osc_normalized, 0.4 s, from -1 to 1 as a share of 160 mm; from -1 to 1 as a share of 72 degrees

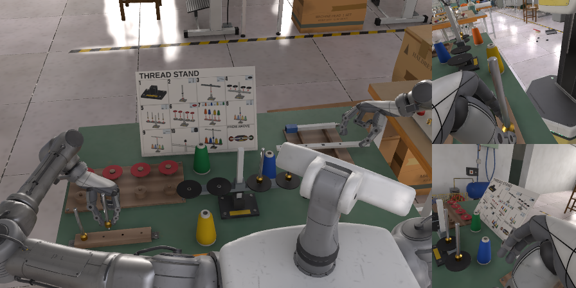R 562 -294 243, -17 45 -88, 82 56 14, 44, tips 14 21 134, 26 81 135, 7 81 136, -11 43 71. L 482 424 80, -42 -2 -91, -1 100 -2, 5, tips 16 -36 134, 17 -66 135, 7 -47 73, -11 -44 64. Base. Camera -358 210 1028, 76 -9 -64, -12 -99 -1

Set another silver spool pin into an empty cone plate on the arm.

[0.000, 0.000, 0.000, 0.000, 0.000, 0.000, 0.14, 0.000, 0.000, 0.000, 0.000, 0.000, 0.000, 0.000, 0.000, 0.000, 0.000, 0.000, 0.000, 0.116, -0.595, 0.237, 0.006, -0.001, 0.074, 1.00, -0.006, 0.019, 0.005, -0.004, -0.012, 0.005, 0.001, -0.007, -0.017, 0.000, -0.011, -0.011, 0.000, 0.000, 0.000]
